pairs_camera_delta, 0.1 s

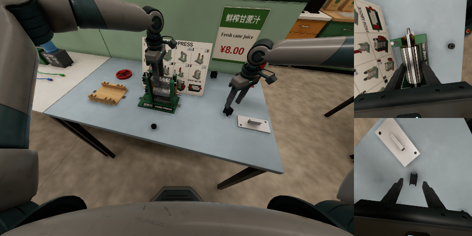R 296 -78 626, 0 60 80, -89 36 -27, 63. L -92 -197 634, 0 61 80, -26 77 -59, 51. Base. Head 0 52. Camera 1378, 0 -60 -80

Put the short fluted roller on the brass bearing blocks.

R: position x=+0 y=+0 z=+0 | L: position x=+0 y=+5 z=+5 rotation rx=+0.1 ry=+0.0 rz=+0.0 grip=-10 | base forward=+0 left=+0 turn_left=+0.0
